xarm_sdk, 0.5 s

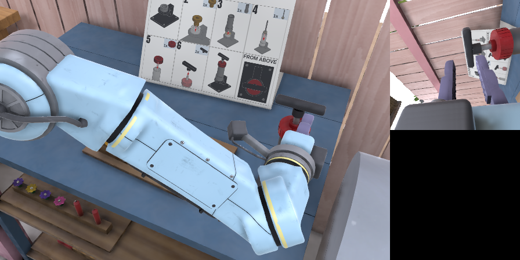R 749 -286 1080, 82 57 -1, -1 -1 -100, 28. Camera 385 -581 1483, 34 63 -69, 87 -48 -1
arm.set_servo_cartesian([748.8, -286.5, 1080.0, -90.8, -0.2, -55.1])
arm.set_gripper_position(327)

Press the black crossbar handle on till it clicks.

finish()
